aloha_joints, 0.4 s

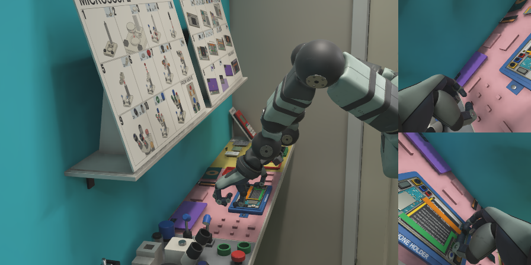R joints 114 5 57 110 66 25 19, 489 -38 18, 4 -2 -100, 99 -10 4, 6, tips 14 26 90, 15 53 92, 5 36 59, -8 34 53. L joints 137 30 29 123 37 19 -11, 496 201 60, 0 0 -100, -100 -1 0, 6, tips 14 -26 91, 15 -53 92, 5 -37 62, -8 -34 55. Torso joints 668. Base. Camera 210 1266 591, 31 -91 -28, -95 -31 -5
[2.382, 0.532, 0.514, 2.148, 0.639, 0.336, -0.199, 0.08, 0.014, -0.026, 0.091, 0.015, -0.053, 0.092, 0.005, -0.037, 0.062, -0.008, -0.034, 0.055, 1.984, 0.081, 0.992, 1.922, 1.158, 0.436, 0.337, 0.07, 0.014, 0.026, 0.090, 0.015, 0.053, 0.092, 0.005, 0.036, 0.059, -0.008, 0.034, 0.053, 0.668, 0.000, 0.000, 0.000]

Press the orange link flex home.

[2.382, 0.533, 0.513, 2.148, 0.639, 0.336, -0.200, 0.08, 0.014, -0.027, 0.090, 0.015, -0.053, 0.092, 0.005, -0.037, 0.062, -0.008, -0.034, 0.055, 1.980, -0.009, 1.013, 1.844, 1.181, 0.419, 0.378, 0.07, 0.014, 0.026, 0.090, 0.015, 0.052, 0.091, 0.005, 0.036, 0.062, -0.008, 0.034, 0.054, 0.668, 0.000, 0.000, 0.000]
